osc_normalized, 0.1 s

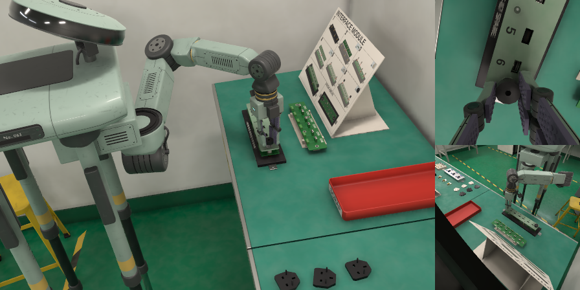R 594 50 79, 0 0 -100, 98 18 0, 25. Base. Camera 253 -1074 939, 13 79 -59, 96 -24 -11

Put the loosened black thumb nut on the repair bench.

[0.007, -0.007, 0.025, -0.001, 0.001, -0.048, 0.74, 0.000, 0.000, 0.000]
